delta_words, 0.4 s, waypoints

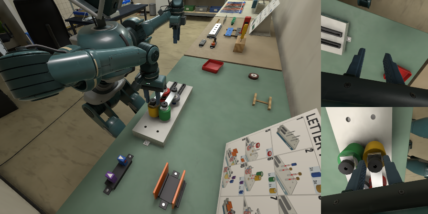R -51 411 459, 0 100 0, -95 0 31, 35. L 76 299 839, 1 100 0, 36 0 93, 37. Base. Camera 542, -3 70 71, 100 5 0

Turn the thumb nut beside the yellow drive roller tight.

R up 1 ccw 50 L right 0 B500500500
